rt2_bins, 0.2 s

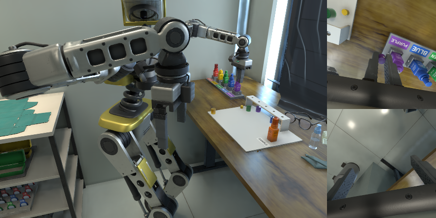R 282 -370 287, 0 0 -100, 0 100 0, 110. L 344 500 122, 0 0 -100, -71 71 0, 13. Base. Camera 451 -810 569, -36 82 -44, 92 38 -3

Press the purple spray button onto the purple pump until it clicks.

0 128 128 128 128 128 128 0 122 155 138 127 128 154 255 128 128 128
